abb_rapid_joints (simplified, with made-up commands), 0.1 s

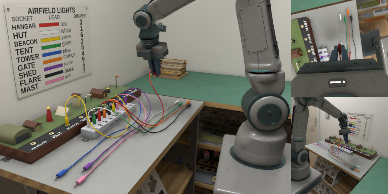R joints -12 8 -27 109 -19 64 -85, 449 -170 180, -7 -34 -94, -98 21 0, 11. Torso joints 390. Base. Camera 138 847 426, 31 -90 -31, -94 -33 0
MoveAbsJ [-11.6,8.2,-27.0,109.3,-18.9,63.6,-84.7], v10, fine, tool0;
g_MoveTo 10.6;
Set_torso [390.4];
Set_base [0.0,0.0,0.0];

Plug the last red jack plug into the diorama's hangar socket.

MoveAbsJ [-11.8,11.4,-24.5,103.7,-10.3,66.6,-84.7], v300, fine, tool0;
g_MoveTo 0.1;
Set_base [0.2,0.0,0.0];
